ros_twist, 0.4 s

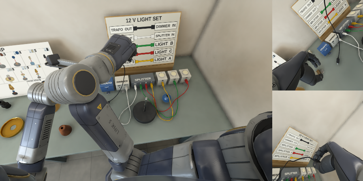R 428 -15 407, 47 -30 -83, 71 -43 56, 6, tips 15 35 124, 24 54 125, 7 57 126, -10 42 56, -22 42 51. L 449 202 153, -1 0 -100, -97 25 1, 27, tips 14 -26 125, 23 -68 125, 6 -68 125, -10 -40 66, -21 -39 59. Base. Camera 102 -8 689, 54 -8 -84, -14 -99 0

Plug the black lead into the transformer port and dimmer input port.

right_twist: {linear: {x: 0.035, y: -0.124, z: -0.207}, angular: {x: 0.30, y: 0.70, z: 0.66}}
right_gripper: {position: 0.000}
right_thumb: {thumb_x: 0.000, thumb_y: 0.000, thumb_z: 0.000}
right_index: {index_x: 0.000, index_y: 0.000, index_z: 0.000}
right_middle: {middle_x: 0.000, middle_y: 0.000, middle_z: 0.000}
right_ring: {ring_x: 0.000, ring_y: 0.000, ring_z: 0.000}
right_little: {little_x: 0.000, little_y: 0.000, little_z: 0.000}
left_twist: {linear: {x: 0.024, y: -0.124, z: -0.078}, angular: {x: 0.00, y: -0.01, z: 0.38}}
left_gripper: {position: 0.027}
left_thumb: {thumb_x: 0.000, thumb_y: 0.000, thumb_z: 0.000}
left_index: {index_x: 0.000, index_y: 0.000, index_z: 0.000}
left_middle: {middle_x: 0.000, middle_y: 0.000, middle_z: 0.000}
left_ring: {ring_x: 0.000, ring_y: 0.000, ring_z: 0.000}
left_little: {little_x: 0.000, little_y: 0.000, little_z: 0.000}
cmd_vel: {linear: {x: 0.000, y: 0.000}, angular: {z: 0.000}}
